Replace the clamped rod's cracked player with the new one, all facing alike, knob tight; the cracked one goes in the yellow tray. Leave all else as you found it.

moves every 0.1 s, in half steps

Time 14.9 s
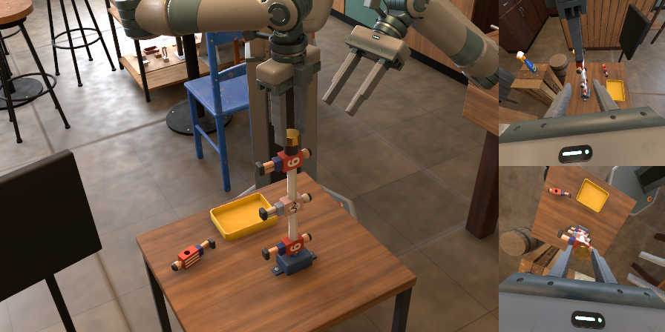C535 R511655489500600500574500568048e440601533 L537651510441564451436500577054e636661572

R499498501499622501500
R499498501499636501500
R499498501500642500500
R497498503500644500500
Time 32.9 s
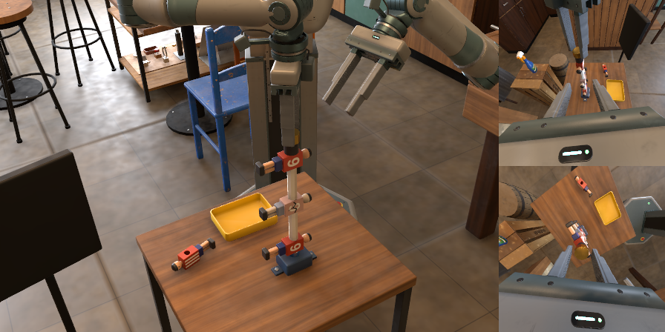C535 R511654489500600500521500598048e440595534 L537651510441564451436500577054e636662572

R497498503499438499460
R497498503500402500463
R499498504500378500500
R499498504500364500500
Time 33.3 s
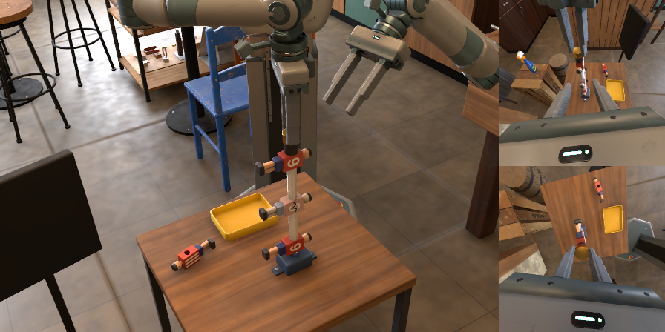C535 R511654489500600500477500597035e439596534 L537651510441564451436500577054e636662572

R499498504500358500500
R499498504500356500500
R497498506500354500500
R497498506500354500500
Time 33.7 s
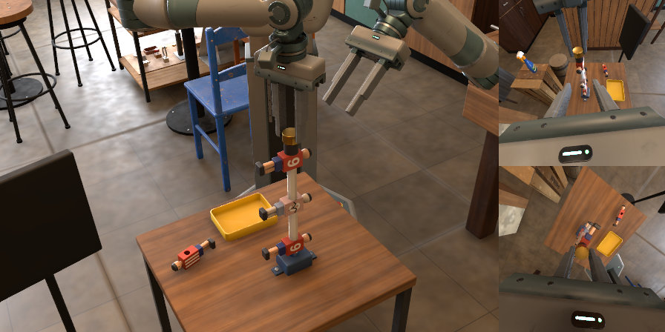C535 R511654489500600500415500552035e440597534 L537651510441564451436500577054e636661572

R497498506500354500500
R497498506500356500500
R497498506500356500500
R497498506500354500500
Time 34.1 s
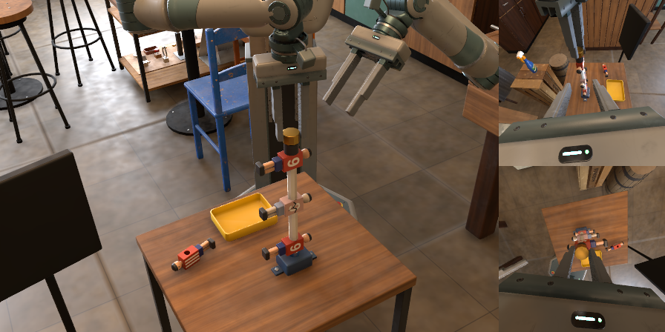C535 R511654489500600500403500474035e439598534 L537651510441564451436500577054e636661572

R497498506500354500500
R497498506500354500500
R496498504500356500500
R496498504500356500500
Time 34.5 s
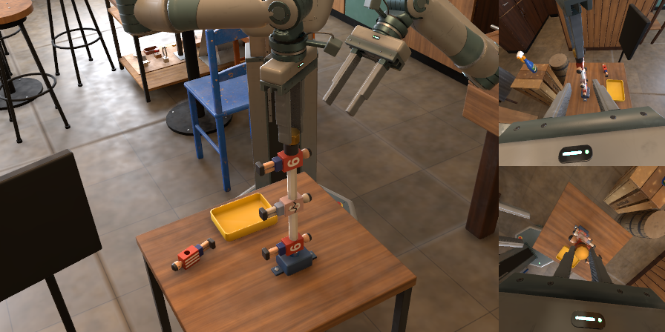C535 R512654489500600500452500412035e440599534 L537651510441564451436500577054e636661572

R496498504500356500500
R496498504499354501500
R496498504499354501500
R496498504499354501500
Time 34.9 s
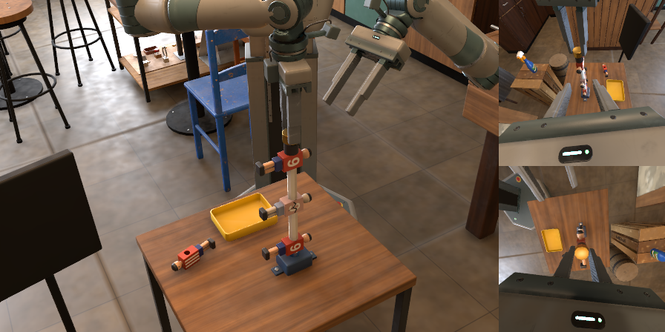C535 R512654489500600500531500405035e440599534 L537651510441564451436500577054e636661572

R496498504499356501500
R496498504500356500500
R496498504500354500500
R496498504500354500500
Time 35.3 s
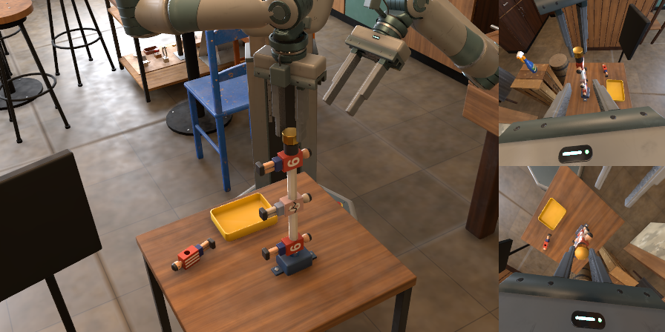C535 R511654489500600500590500456035e440600534 L537651510441564451436500577054e636661572

R496498504500354500500
R497498503500356500500
R497498503500358500500
R497496503500370500500
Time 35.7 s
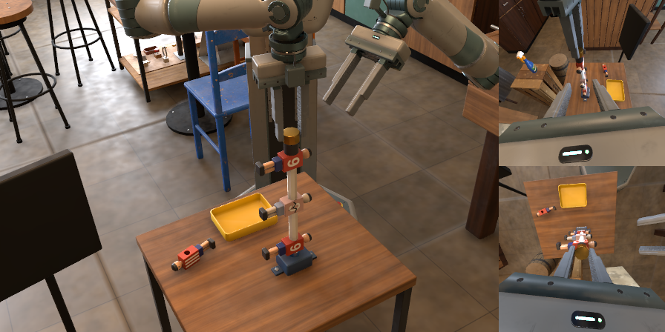C535 R511654489500600500594500535035e440600534 L537651510441564451436500577054e636661572

R497496503500390500500
R497498503500428500500
R497498503500462500500
hold
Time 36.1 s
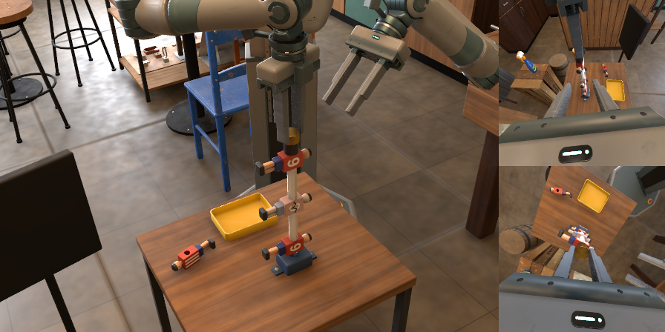C535 R511654489500600500567500575035e440600534 L537651510441564451436500577054e636662572

hold
hold
hold
R497498503500528500513
R497498503500560500500
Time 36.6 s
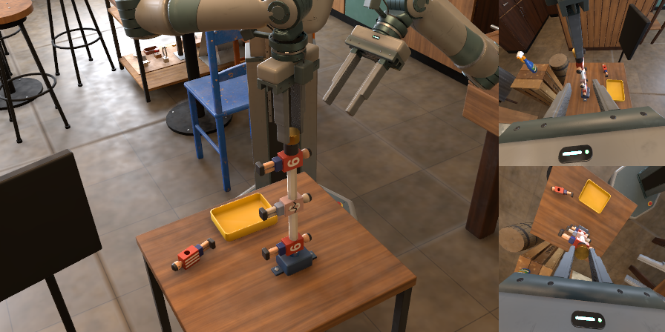C535 R511654489500600500567500574040e440600533 L537651510441564451436500577054e636661572

R497498503500598500500
R499496504500622500500
R499496504500636500500
R499498504500642500500
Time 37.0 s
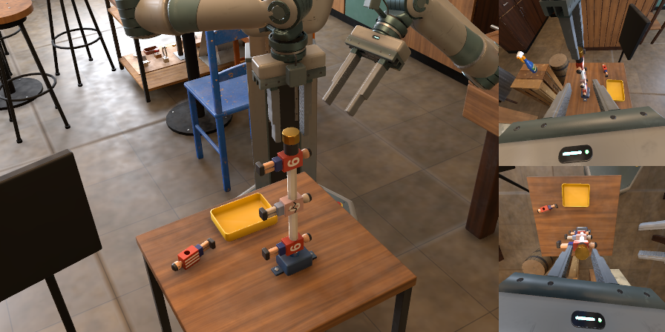C535 R511654489500600500597500523048e440600534 L537651510441564451436500577054e636662572

R497498503500644500500
R499498501500646500500
R499498501499646499500
R499498501499646499500
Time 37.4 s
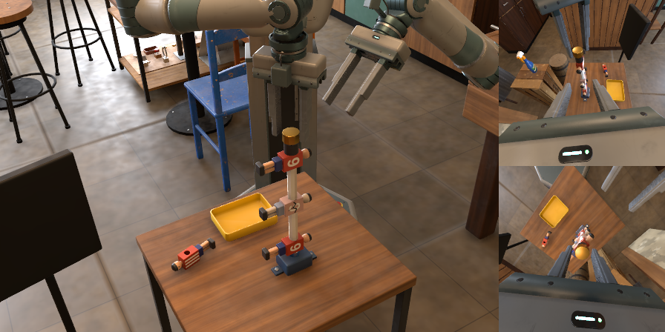C535 R511654489500600500584500446048e440600534 L537651510441564451436500577054e636662572

R497498503499644499500
R497498503500644500500
R497498503500644500500
R497498503500646500500
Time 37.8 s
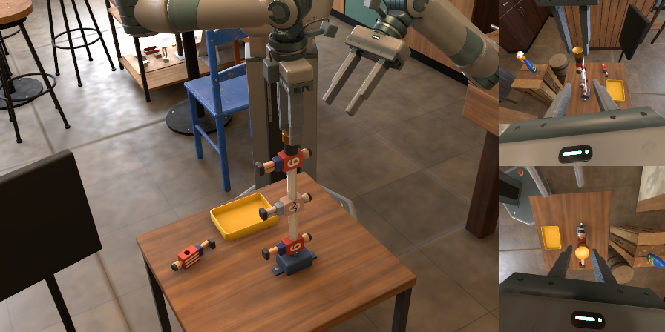C535 R511654489500600500519500402048e440599534 L537651510441564451436500577054e636662572

R497498503500646500500
R497498503500646500500
R497498503500644500500
R500498503499644499500
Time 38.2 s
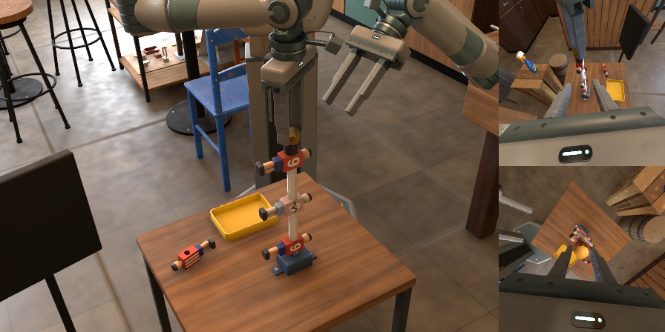C535 R511654489500600500442500419048e440599534 L537651510441564451436500577054e636662572

R500498503499644499500
R499498504499646499500
R497498503500646500500
R497498503500646500500
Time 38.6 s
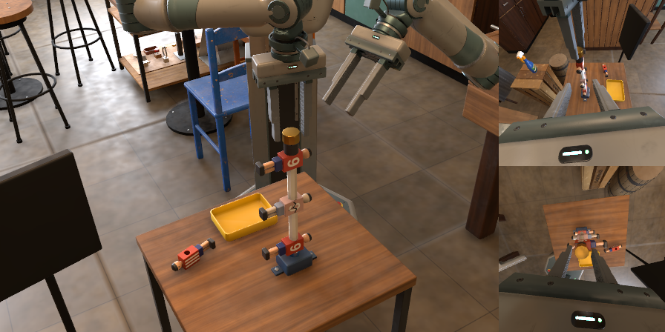C535 R511654489500600500401500486048e439598534 L537651510441564451436500577054e636662572

R499498501500644500500
R500498503500644500500e504488501
R497498503500644500500
R497498503500644500500
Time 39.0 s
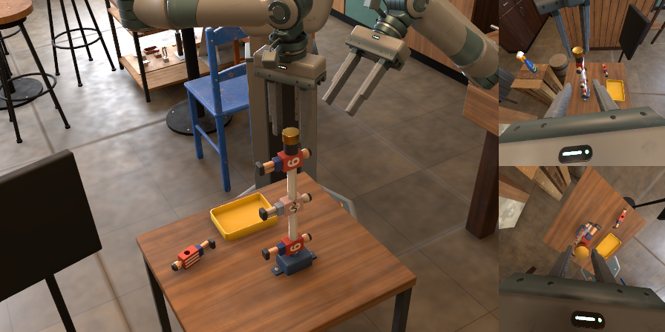C535 R511654489500600500422500562048e440596534 L537651510441564451436500577054e636661572

R497498503500646500500
R497498503500642500500
R499498501500630500500
R499498501500608500500
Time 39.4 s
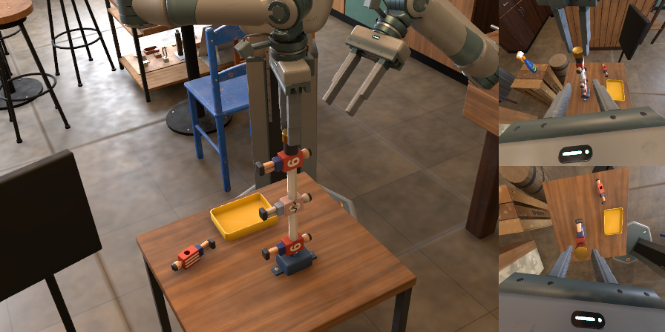C535 R511654489500600500489500599048e439595534 L537651510441564451436500577054e636661572

R499498504500572500500
R499498504500538500500
hold
hold
